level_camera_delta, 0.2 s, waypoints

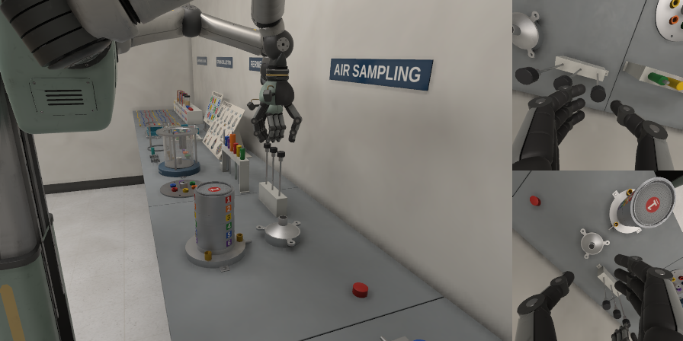R 57 201 898, 1 100 0, -97 1 25, 60, tips 0 -45 145, 23 34 147, 0 33 147, -23 33 147. L 51 271 1192, -1 100 0, -54 -1 84, 37, tips 0 29 145, 23 -27 147, 0 -27 146, -23 -27 147. Base. Camera 527, 1 32 95, 100 -2 0

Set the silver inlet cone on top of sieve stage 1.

R530530510500504499488t500510500i500496500m500497500r500497500 L500501500500500500499t500501500i500500500m500499500r500500500 B500500500
